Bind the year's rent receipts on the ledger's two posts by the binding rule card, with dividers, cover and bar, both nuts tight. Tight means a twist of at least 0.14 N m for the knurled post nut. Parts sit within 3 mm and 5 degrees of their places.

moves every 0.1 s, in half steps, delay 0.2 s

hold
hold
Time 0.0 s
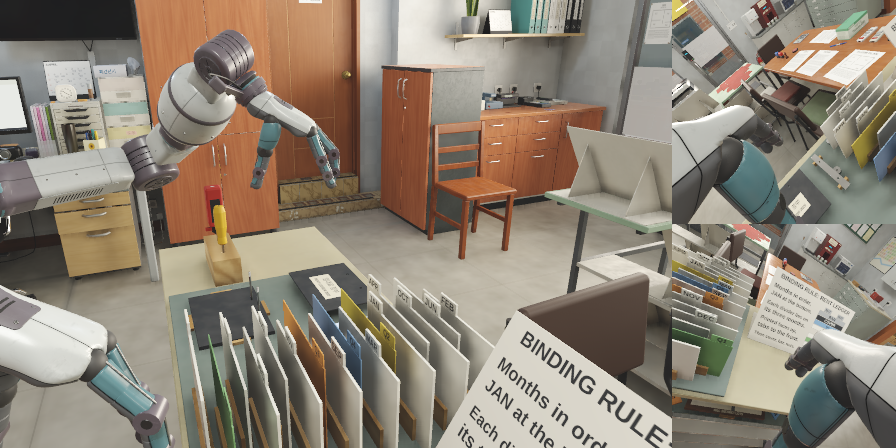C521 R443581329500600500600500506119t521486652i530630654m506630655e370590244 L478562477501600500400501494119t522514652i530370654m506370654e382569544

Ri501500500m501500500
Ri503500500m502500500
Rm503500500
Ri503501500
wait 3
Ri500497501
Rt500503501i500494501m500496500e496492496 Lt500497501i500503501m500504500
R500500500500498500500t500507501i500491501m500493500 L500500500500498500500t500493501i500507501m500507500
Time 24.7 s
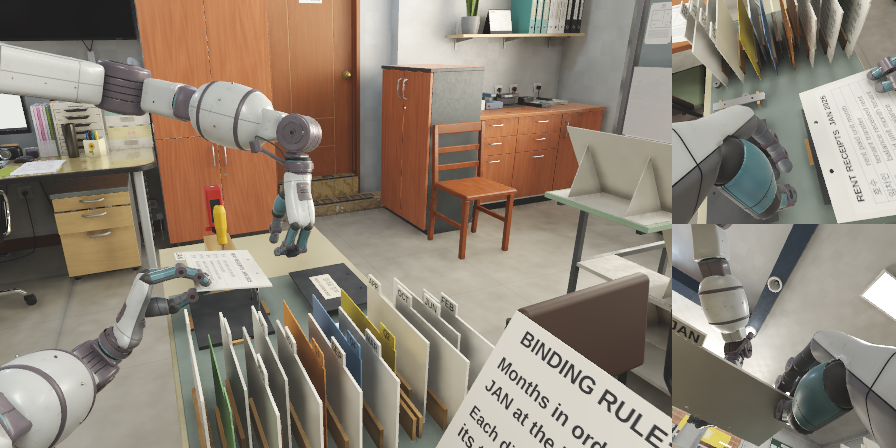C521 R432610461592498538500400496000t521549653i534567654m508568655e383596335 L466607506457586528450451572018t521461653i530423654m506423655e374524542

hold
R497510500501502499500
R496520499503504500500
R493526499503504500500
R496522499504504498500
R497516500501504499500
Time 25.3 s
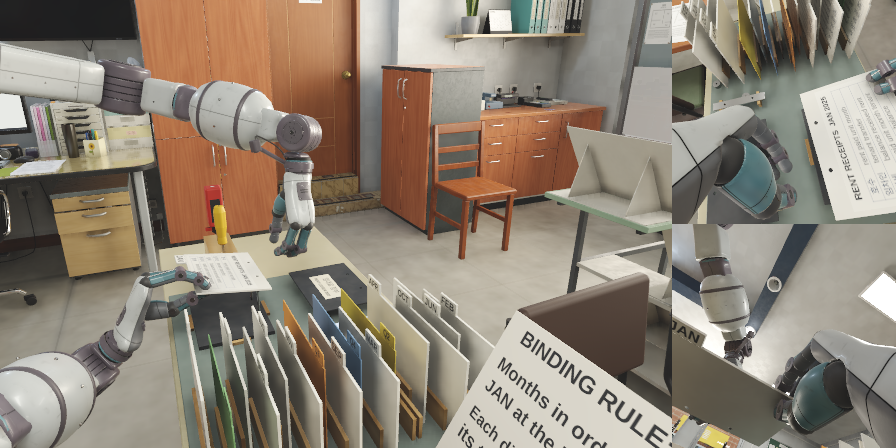C521 R432613461593498537500400495000t521549653i534567654m508568655e381597336 L466607506457586528450451572018t521461653i530423654m506423655e374524542

hold
hold
hold
R500502500
R500504500503502500500t505525490i497487494m499486492
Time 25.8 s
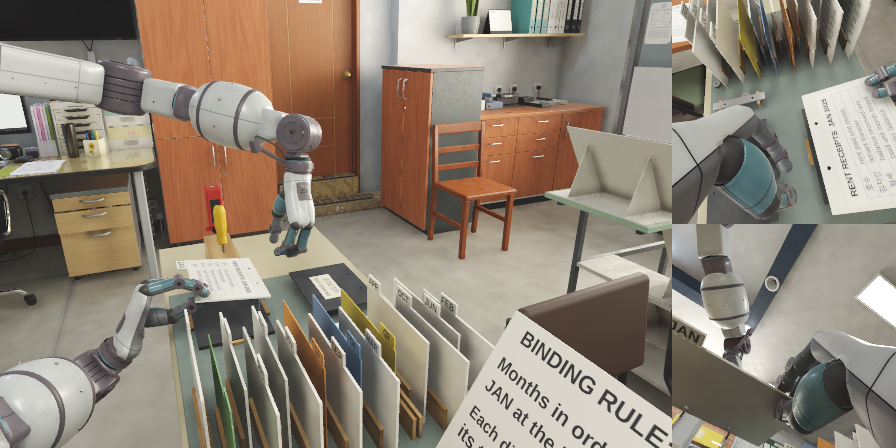C521 R431616461594497535499400494000t521549653i534567654m508568655e379598339 L466607506457586528450451572018t521461653i530423654m506423655e374524542

R500508500
R500510500
R501512499
R500512500
hold
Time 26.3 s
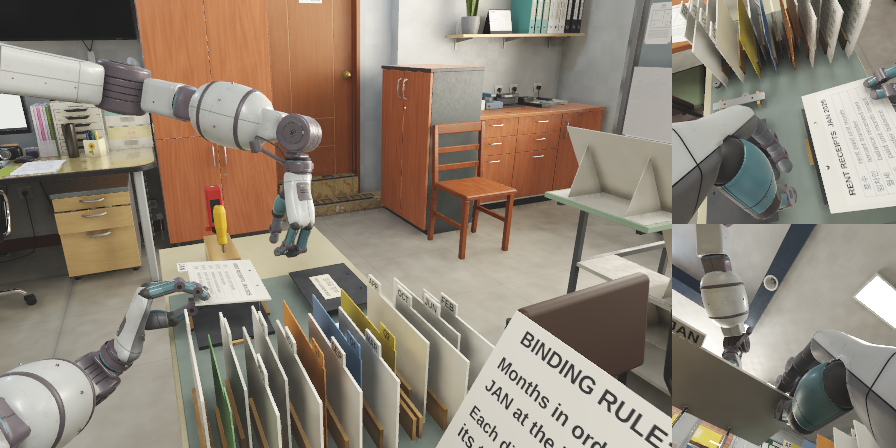C521 R432618461594497534499400493000t522549653i534567654m509568655e378599340 L465607506457586528450451572018t521461653i530423654m506423655e374524542

hold
R500500500
hold
R500504500
R500516500500500503500
R500532500497500506500
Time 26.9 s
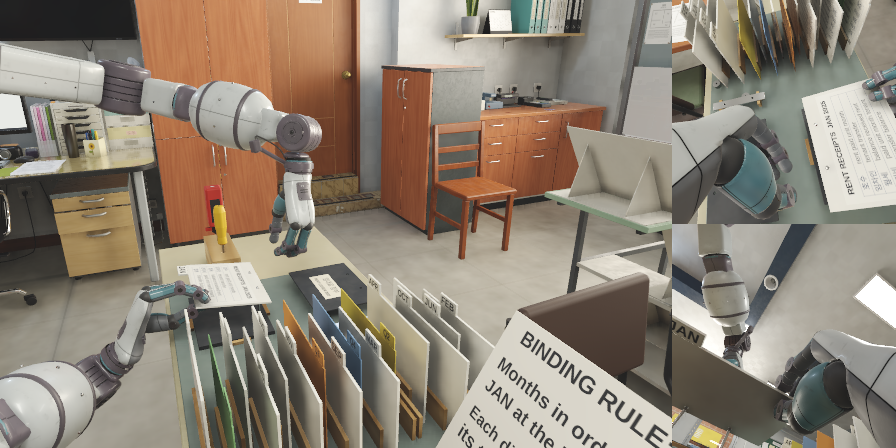C521 R432619460594497534499400493000t522549653i534567654m509568655e377599341 L466607506457586528450451572018t521461653i530423654m506423655e374524542

R500540500496500510500
R501538501495500514500e494504497
R504528501491500522500
R504516501490500529500
R503508500487500534500
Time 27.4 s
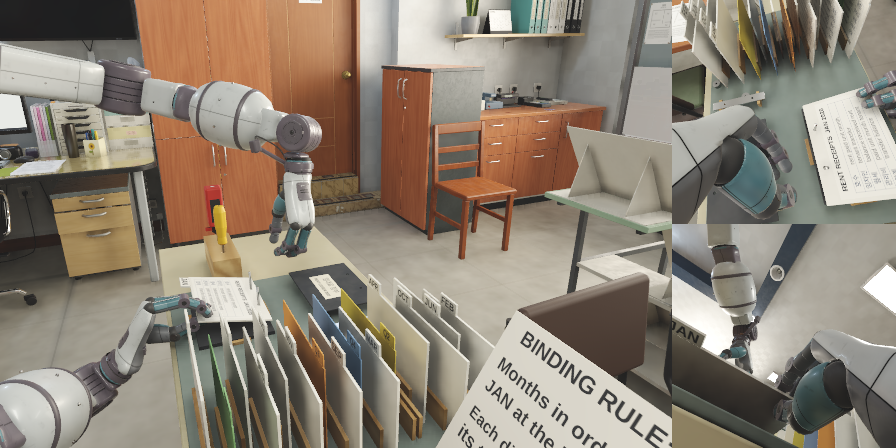C521 R432628461594506534507400497000t522549653i534567654m509568655e375601341 L465607506457586528450451572018t521461653i530423654m506423655e374524542

R501504499487500534500
R501504499488500530500
R501504501491500522500
R501502501495500512500
R500500500497500506500
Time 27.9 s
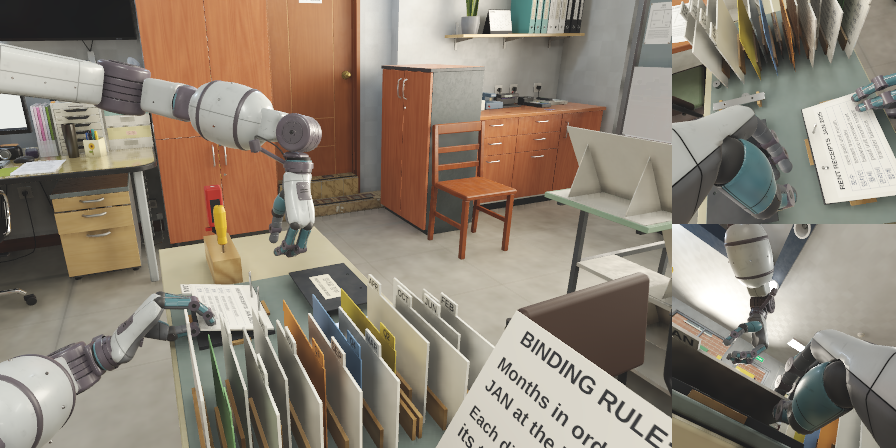C521 R432631461588535532534406507000t522548653i534566654m509568654e375601333 L465607506457586528450451572018t521461653i530423654m506423655e374524542

hold
hold
R501500499499498501500t504520493i498491497m499490495
R501500499497498503500t501507498i499497499m500497499
R501498499496498504500t500499500i500501500m500501500
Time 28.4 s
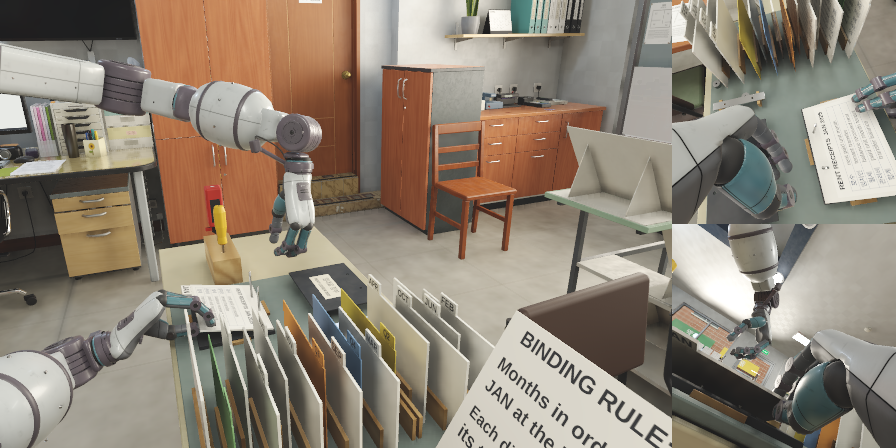C521 R432631461587539531538408509000t522548653i534566654m508567654e374601331 L466607506457586528450451572018t521461653i530423654m506423655e374524542

R500498500497498506500
R500498500497496506500i500501500m500501500e511492491
R500498500496496504500t500500499i500501500m500501500
R503498500496498504500t500498499i500503500m500503500
R500500500496498504500t500495499i500507500m500506500
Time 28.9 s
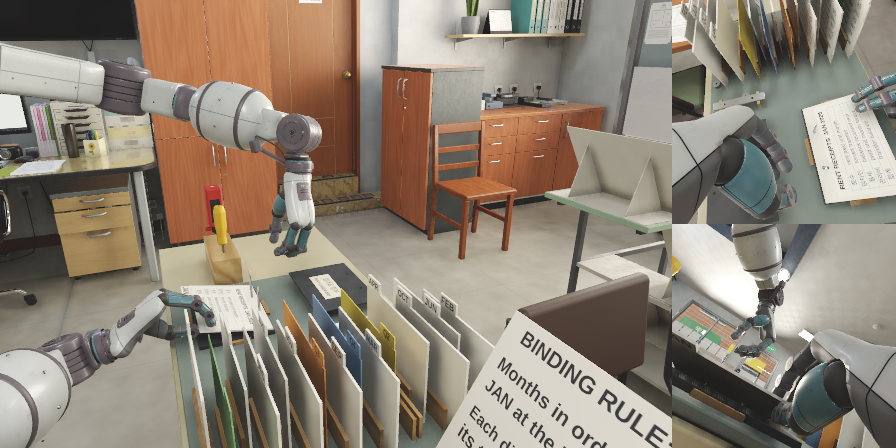C521 R432631461584543533541410513003t522545654i534568654m509569654e376600329 L466607506457586528450451572018t521461653i530423654m506423655e374524542

R499498499496496504500i500507500
R499498499496496504500t500496500i500504501
R494498497497498506500
R486498495496498507500
R474498490496500507500t500501500
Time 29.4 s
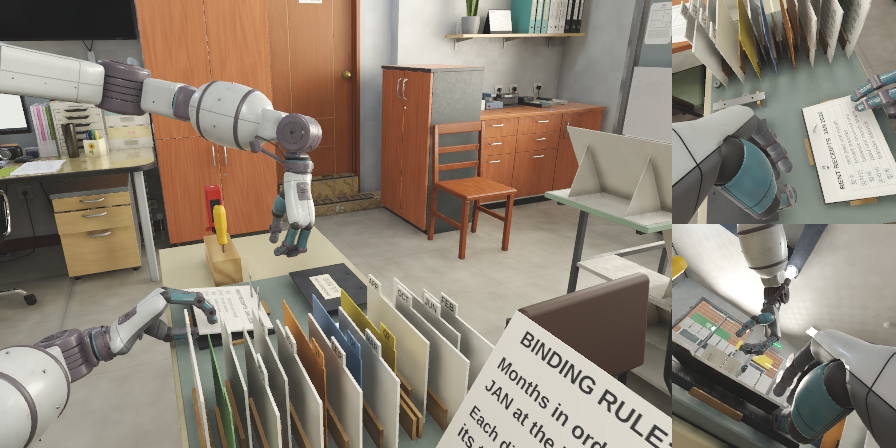C521 R432631461582547533544412517016t521539653i534575654m509575654e377599327 L466607506457586528450451572018t521461653i530423654m506423655e374524542

R463498484496500507500
R457500482497500509500t500502500e486506476
R458494480497500509500t500502500e491502475
R467470480497500509500e496498472
R479444478496500507500e503492467
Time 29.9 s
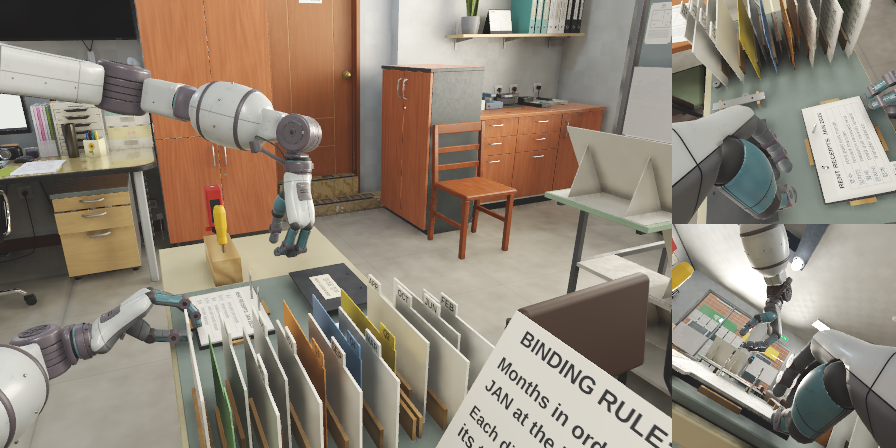C521 R424631457578554532550416520015t521540653i534575655m509575654e375600322 L465607506457586528450451572018t521461653i530423654m506423655e374524542

R499414477496500507500e517482467
R518396478497500506500e529474472
R540394477497500506500e540466472
R558404475497502509500e546462471
R580416470495502512500e551454471
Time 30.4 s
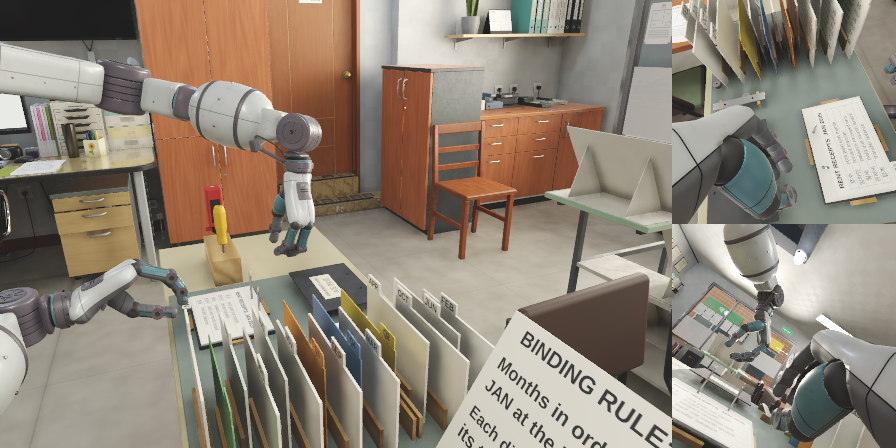C521 R422612451574560531555420523014t522541653i534574655m509575654e377597314 L466606506457586528450451572018t521461653i530423654m506423655e374523542

R592428468493500513500e555448470
R601440468494500516500e557442468
R605448466495500517500e556440472
R609452468494500516500e554436474
R609460468492500517500e553436475
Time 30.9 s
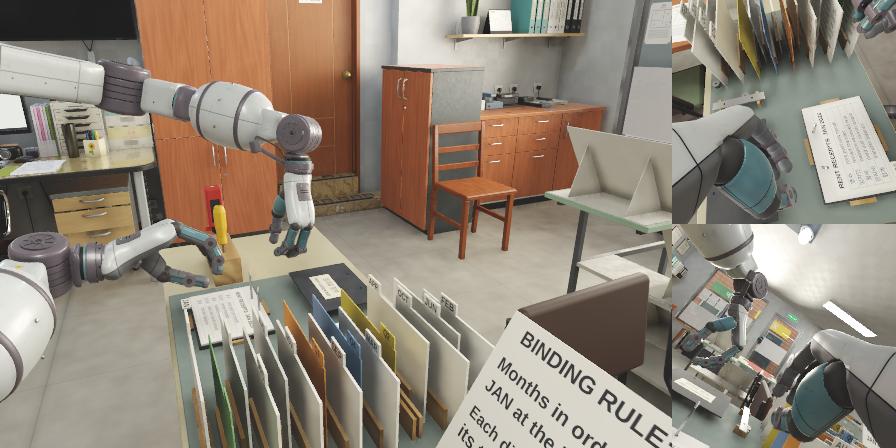C521 R443594444567569527564428526014t522541653i534574655m509575654e390585307 L465607506457586528450451572018t521461653i530423654m506423655e374524542

R611462469494500519500e552434480
R613464466494500519500e550432481
R613468466494500519500e548430484
R615472465492500520500e545430487
R613474463492500520500e542428493
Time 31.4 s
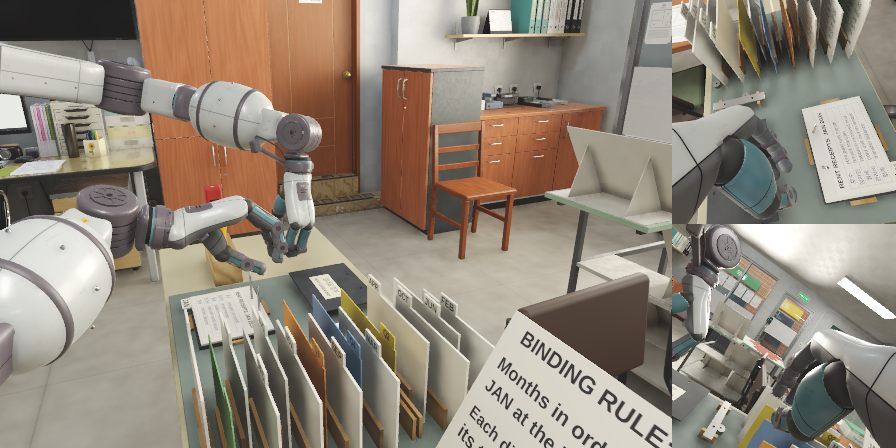C521 R471584436555580522575441530014t522541653i534574655m509575654e404568301 L466607506457586528450451572018t521461653i530423654m506423655e374524542

R615476462492500520500e539428496
R613482460492500520500e540430501
R614486459491500522500e540430507
R616490457491500522500e537434516
R616492457491502522500e536434523
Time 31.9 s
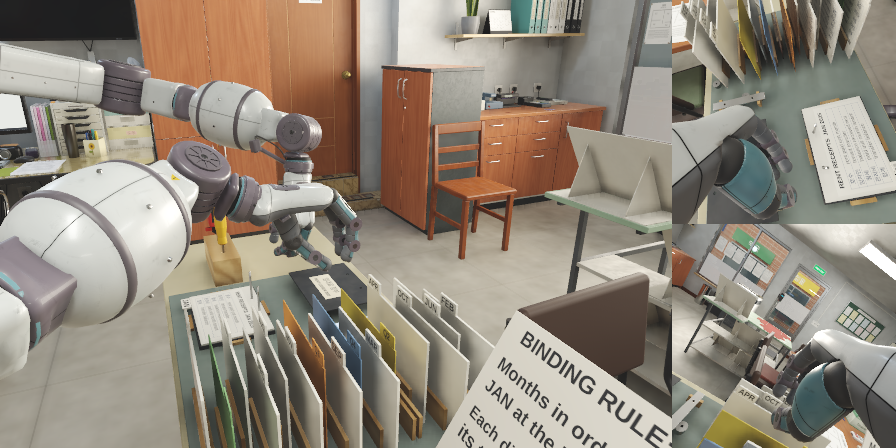C521 R500579426539590516584457534014t522541653i534574655m509575654e415550299 L465607506457586528450451572018t521461653i530423654m506423655e374524542

R613498455491502522500e534438531
R611506453491500524500
R610510452491500524500
R606514454490500523500
R600520457489500520500
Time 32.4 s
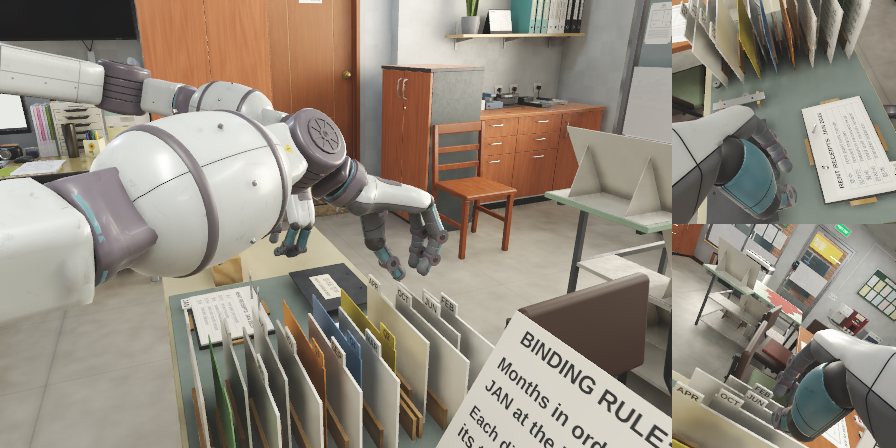C521 R528579415520598508591479537014t522541653i534574655m509575654e424533306 L466607506457586528450451571018t521461653i530423654m506423655e374524542

R595522460491500519500
R578532466492502517500
R560542474492502512500
R532556486495500506500
R510558495
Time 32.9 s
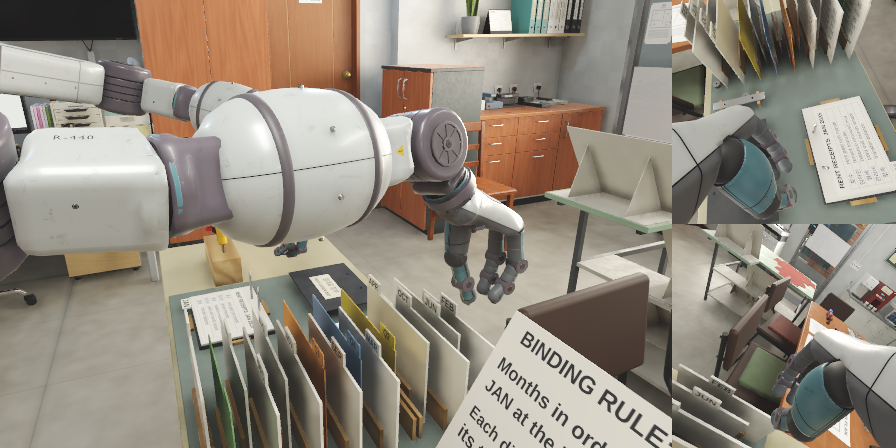C521 R551584405501600502593498538014t522541653i534574655m509575654e430525328 L466607506457586528450451571018t521461653i530423654m506423655e374524542

R499542499
hold
hold
hold
hold
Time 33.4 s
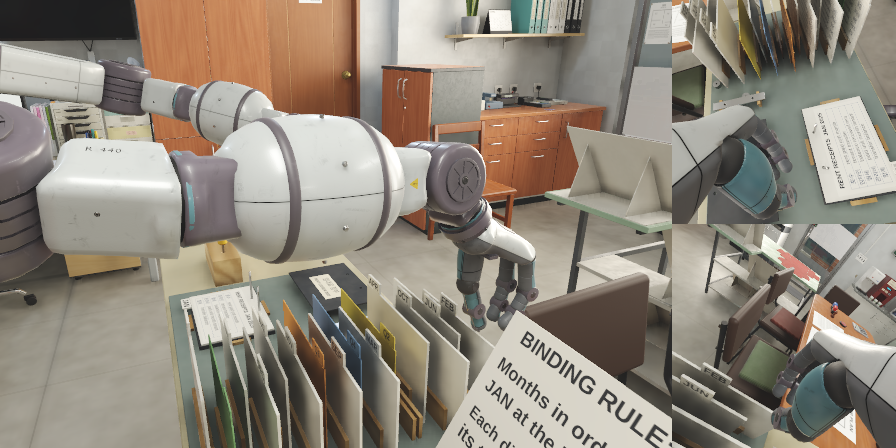C521 R554593403500600501593500538014t522541653i534574655m509575654e430527339 L466606506457586528450451572018t521461653i530423654m506423655e374524542

R500502500
R500510500
R497528500
R496544502
R499550501
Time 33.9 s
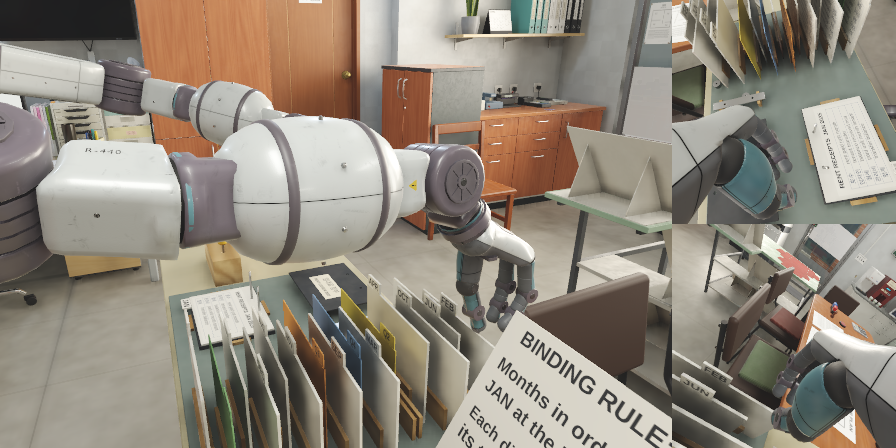C521 R554595403500600500593500538014t522541653i534574655m509575654e430528339 L466607506457586528450451572018t521461653i530423654m506423655e374524542

R500548503e496512519
R500544500e495510520
R499532499
R500516500
hold
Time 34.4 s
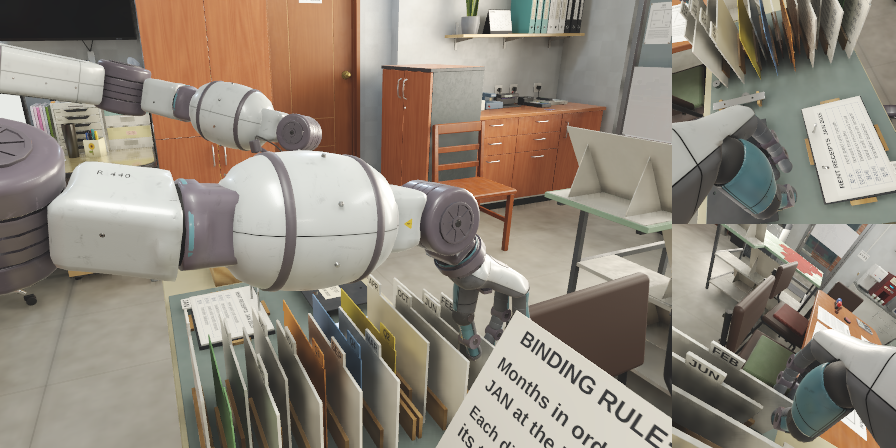C521 R553607404500600500593500538014t522541653i534574655m509575654e429532343 L466607506457586528450451572018t521461653i530423654m506423655e374524542

R500502500
hold
Rt500503500i500496500m501497500
Rt500505500i500494500m501495500
Ri500494500m500495500
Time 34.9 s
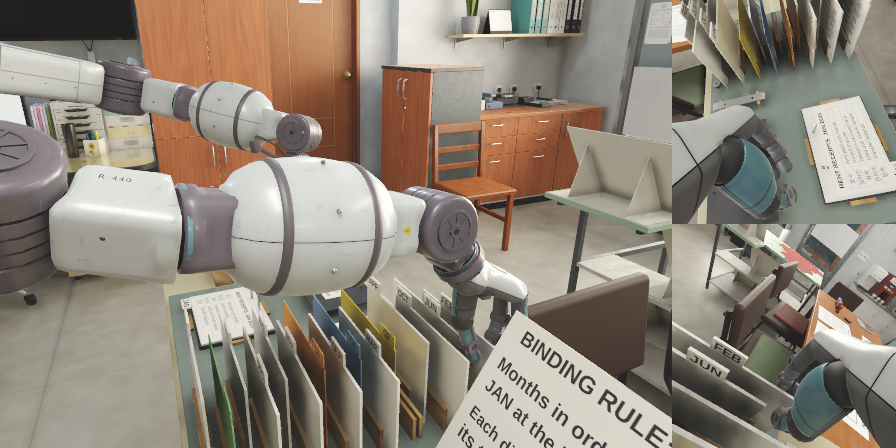C521 R553608404500600500593500538014t522541653i534574655m509575654e429533345 L466607506457586528450451572018t521461653i530423654m506423655e374524542

Rt500504500i500494500m500495500
Rt500504500i500494500m500495500
Rt500504500i500499499m500495500
Rt500504499i499495498m500498499
R500502500t501514495i498491496m499494496
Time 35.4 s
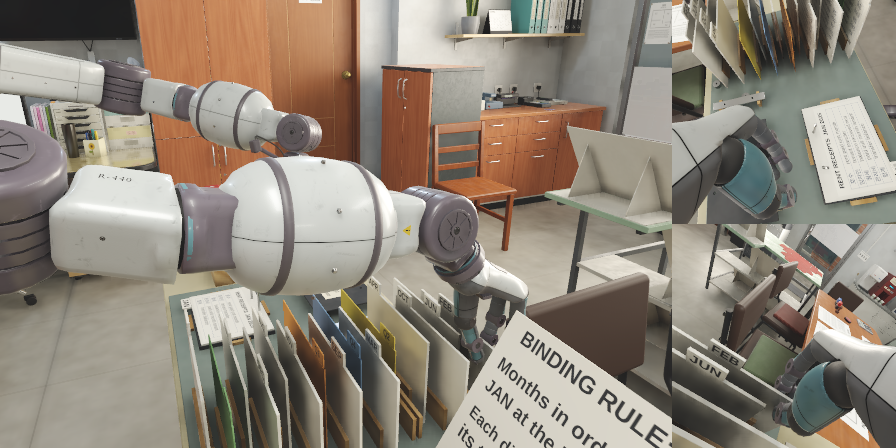C521 R553608404500600500593500538002t522546654i534568656m509568655e429532345 L466607506457586528450451572018t521461653i530423654m506423655e374524542

Rt502523491i497486495m498490494
Rt503525489i496485494m498488493
Rt503526489i496485494m499488494
hold
hold
Rt503525490
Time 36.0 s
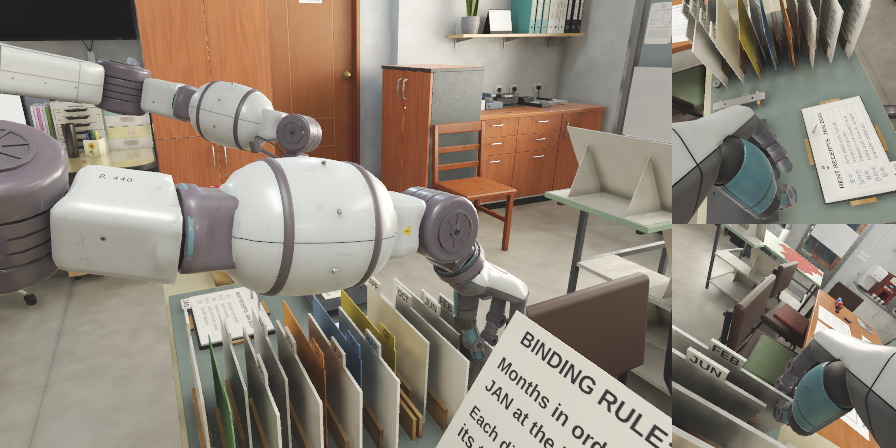C521 R553608404500600500593500538000t521548653i533566655m509567654e429533345 L466607506457586528450451572018t521461653i530423654m506423655e374524542

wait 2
R503500500
R503498500
R501486501
R500472503
R500454500
R500442500
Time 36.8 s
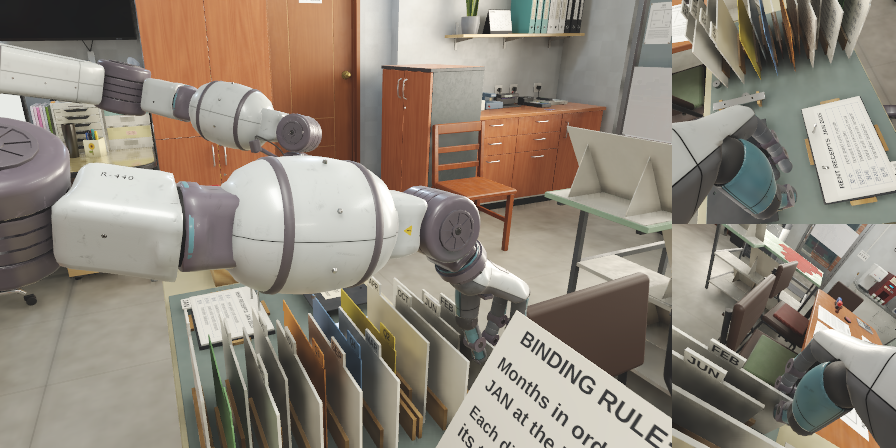C521 R554607404500600500593500538000t521548653i534566655m509567654e429532345 L466607506457586528450451572018t521461653i530423654m506423655e374524542

R497428506
R494420516
R490414526e511460480
R487406537e511452488
R485398543
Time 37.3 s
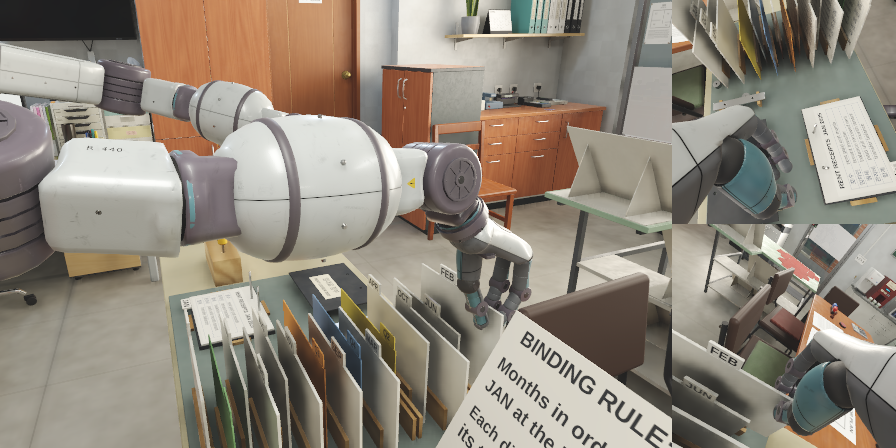C521 R553592405500600500593500538000t521548653i534566655m509567654e430527339 L466607506457586528450451572018t521461653i530423654m506423655e374524542

R480396545500502500500
R469402545501502499500
R456414541503500494500
R438446532507500487500e496494425
R419476523508500483500e488514401
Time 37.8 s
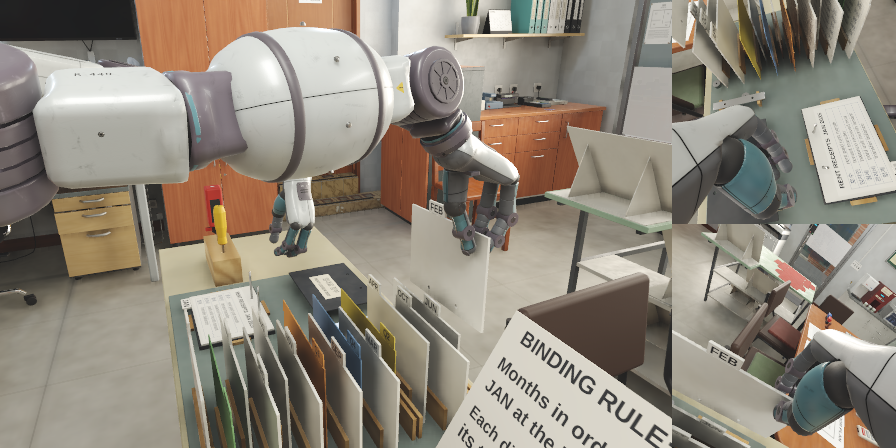C521 R548567416501600500593499537000t521548653i534566655m509567654e433515336 L466607506457586528450451572018t521461653i530423654m506423655e374524542

R402500515511498480500e480532392
R390510513512498475500e473544396
R383514514513498474500e468552405
R380520514513498474500e464560421
R379526513513498474500e462568432
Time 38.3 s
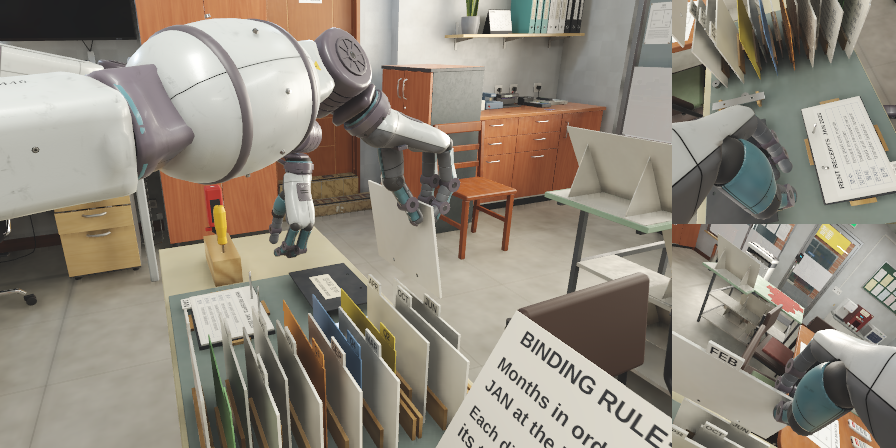C521 R528560421519598506591480536000t521548653i534566655m509567654e429519312 L466607506457586528450451572018t521461653i530423654m506423655e374524542

R380526512512500473500e460572444
R380528514512500473500e457576458
R382532516513498471500e456582468
R383534517513498471500e454586476
R383540520512498470500e451592488
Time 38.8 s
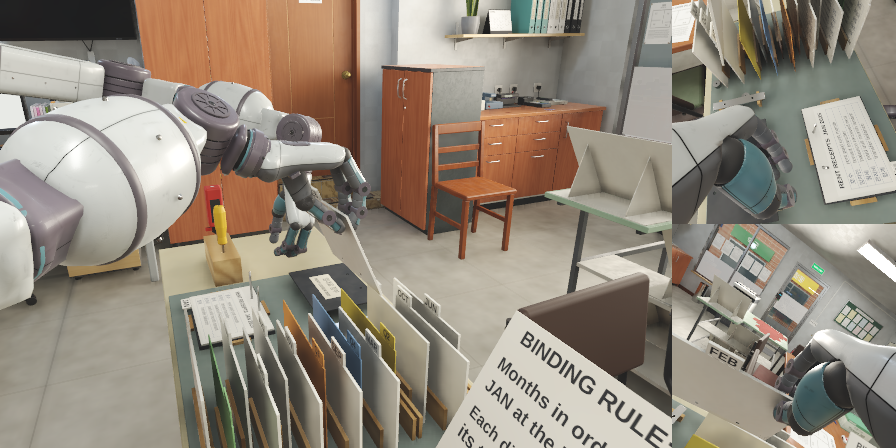C521 R498564425542589516583455533000t521548653i533566655m510567654e420536296 L465607506457586528450451572018t521461653i530423654m506423655e374524542

R386540523513500468500e448594498
R388544527513500466500e442596506
R391552530514500464500t504526490e440600515
R395558534514500464500e437598524
R402564540514500464500e438594532
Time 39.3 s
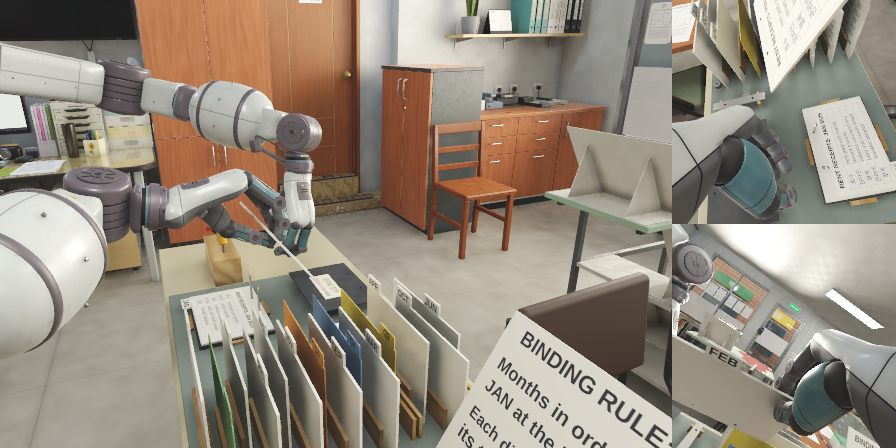C521 R470572430565572526567430527000t521548653i533566655m510567654e407559293 L466607506457586528450451572018t521461653i530423654m506423655e374524542

R413568544516500463500e441586543
R424572547514498464500e447576549
R431572548513498466500e455566554
R442566547513500468500e464556559
R449564546514500470500e468548563
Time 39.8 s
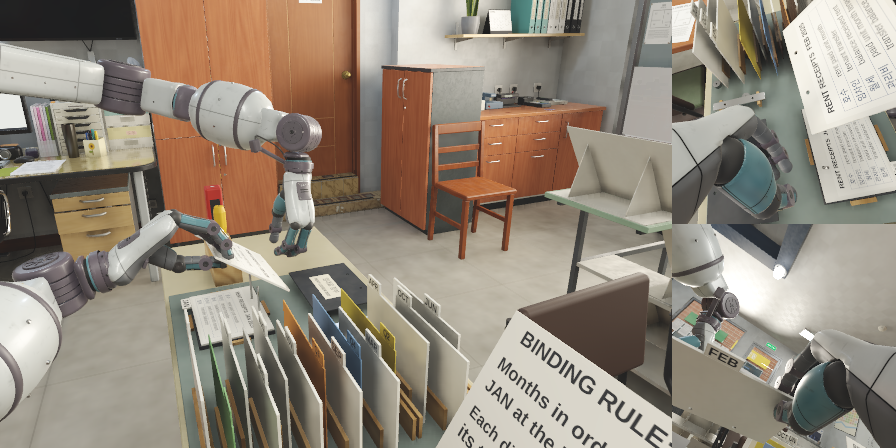C521 R447586440583545533542411516000t521548653i533566655m510568654e392581301 L465607506457586528450451572018t521461653i530423654m506423655e374524542

R458558543513500471500e474540566
R465552541512500475500e480532566
R473550541512500478500
R480548542513500480500t505525490i497487495m498486493
R485544540512500481500
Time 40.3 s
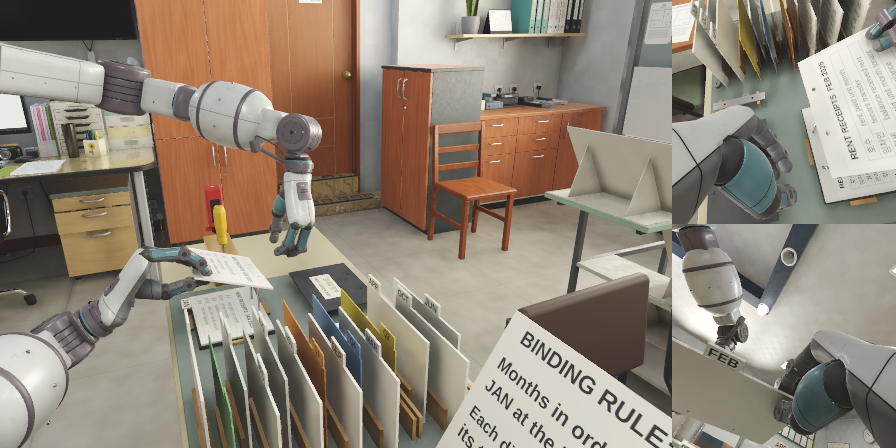C521 R436600451591517537517402505000t521548653i533565655m510568655e385592317 L466607506457586528450451572018t521461653i530423654m506423655e374524542

R486540536511500483500
R490530526508500488500
hold
hold
R501500499500500500500
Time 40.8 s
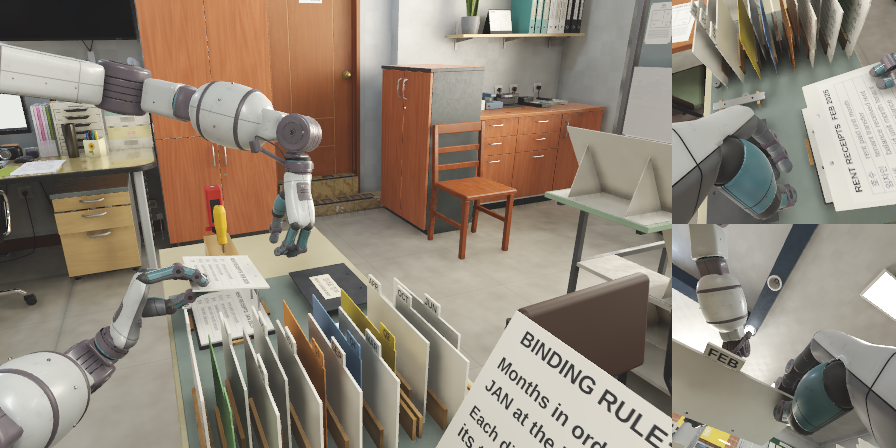C521 R432610460593498537500400495000t521548653i533565655m510568655e380598334 L466607506457586528450451572018t521461653i530423654m506423655e374524542

R500500500
hold
R500504503503500500500
R501514501507502501500
R503522503510502501500
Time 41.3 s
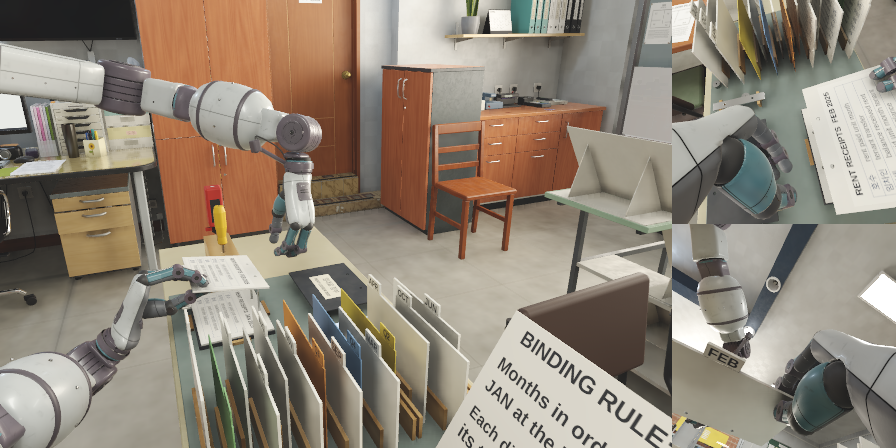C521 R432611460593498537500400495000t521548653i533565655m510568655e380598334 L466607506457586528450451572018t521461653i530423654m506423655e374524542

R503524503510502501500
R504518504507502501500
R500510503
hold
R500500497501500501500
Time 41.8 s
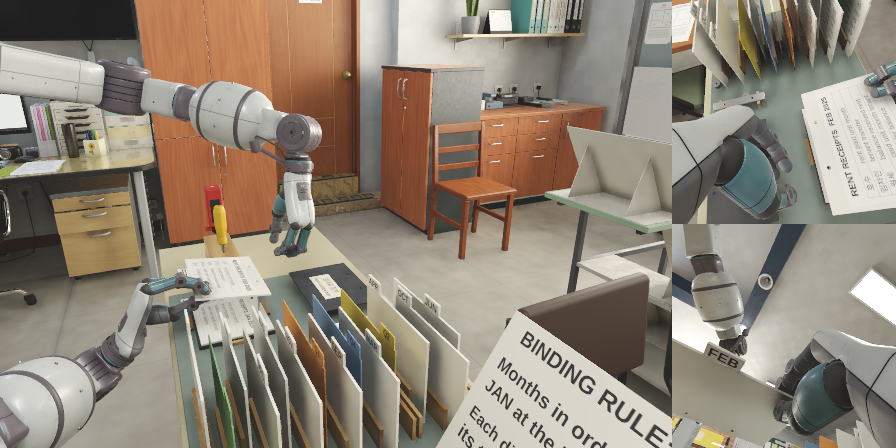C521 R432615461593496536500401488000t521548653i533565655m510568655e377600340 L466607506457586528450451572018t521461653i530423654m506423655e374524542

R501500499
hold
hold
R500504500t506525490i497488495m498485492
R500508500501500501500
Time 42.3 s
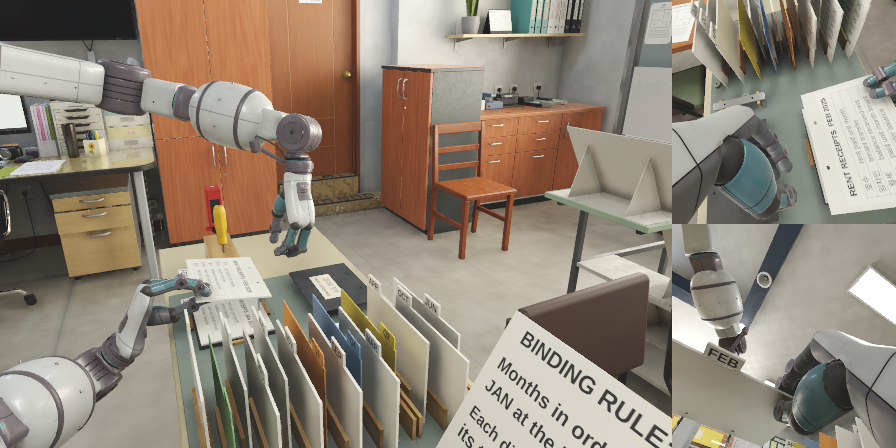C521 R432616461593497536501401488000t521548653i533565655m510568655e377600340 L466607506457586528450451572018t521461653i530423654m506423655e374524542

R500510500
R500510500
R500512500
R500512500
R500506500
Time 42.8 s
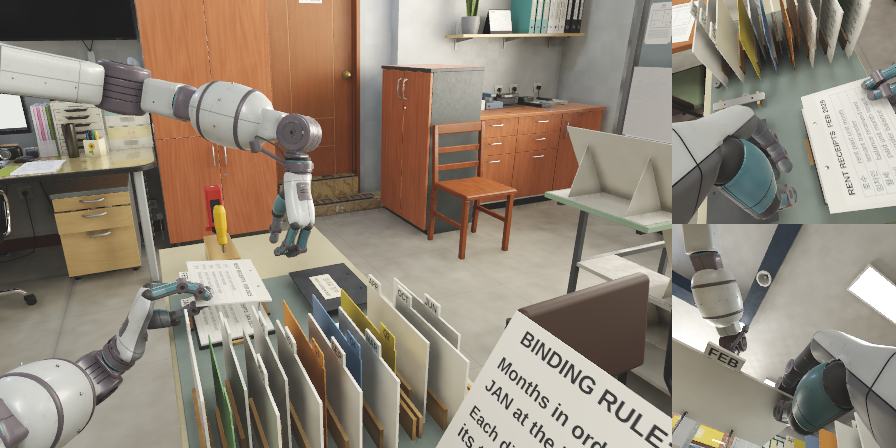C521 R432618461593497536502401487000t521548653i533565655m510568655e376601341 L466607506457586528450451572018t521461653i530423654m506423655e374524542

hold
hold
hold
R500514500499500504500
R501530501496500507500e496502504
R501538501495500512500e494502503
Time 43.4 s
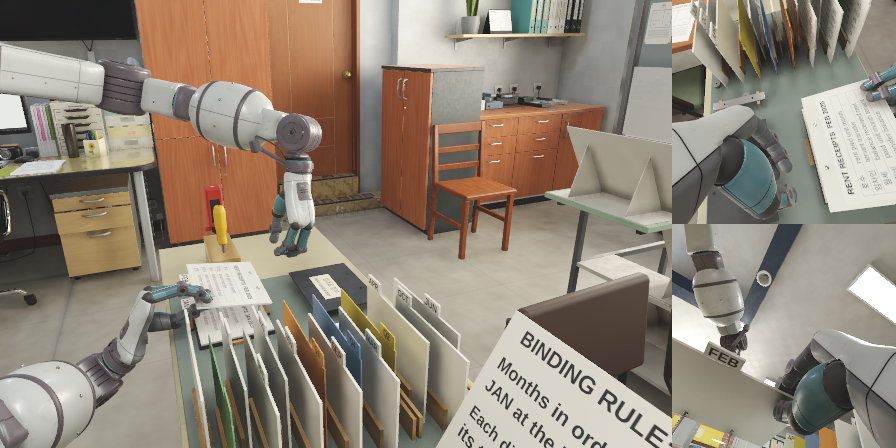C521 R432619461593497536502401487000t521548653i533565655m510568655e375601341 L466607506457586528450451572018t521461653i530423654m506423655e374524542

R504534501495500514500
R503524500492500523500
R504516501488500530500
R507508501486500533500
R507506501486500533500
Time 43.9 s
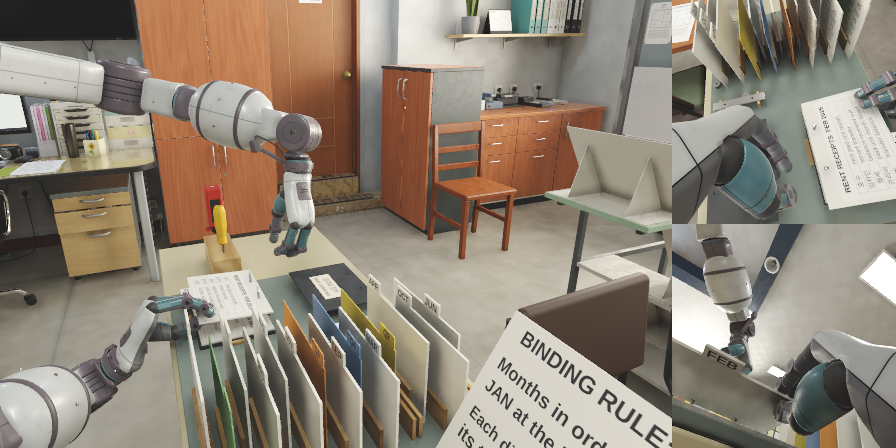C521 R432628461593510536513401492000t521548653i533565655m510567654e373602340 L465607506457586528450451572018t521461653i530423654m506423655e374524542

R506504503490500529500
R506504503491500522500t506528489i498490496
R504504501493500513500
hold
hold
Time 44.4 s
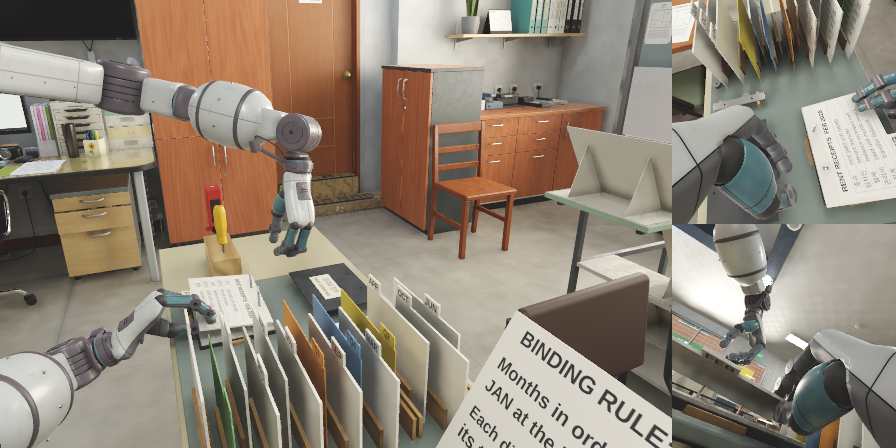C521 R433630461587536534537407502000t522546653i533564655m510566654e372602332 L465607506457586528450451572018t521461653i530423654m506423655e374524542

hold
R503500500497500503500t503515495i499495498m499493497
R503500500496500504500t499500500i500499500m500499500
R501500499494498503500t500499500i500501500m500501500
R500500500494498503500
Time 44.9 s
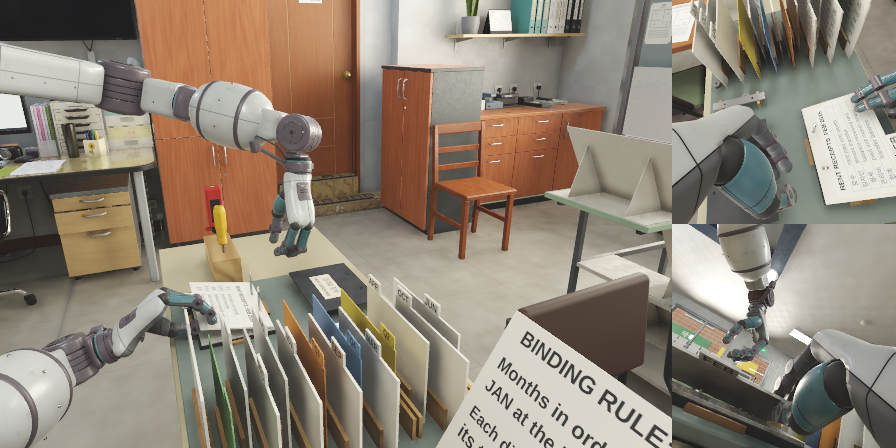C521 R433630461586539533540408504000t521546653i533565655m510566654e372602331 L465607506457586528450451572018t521461653i530423654m506423655e374524542

R500500500494498503500t501501500i500502500m500501500e512494492
R500498500494498503500t500500499i500502500m500502500e512494492
R501498499496496502500t500497499i500506500m500506500
R500498500496496502500t500495499i500508500m500508500
R500498500494498503500t500495499m500506500
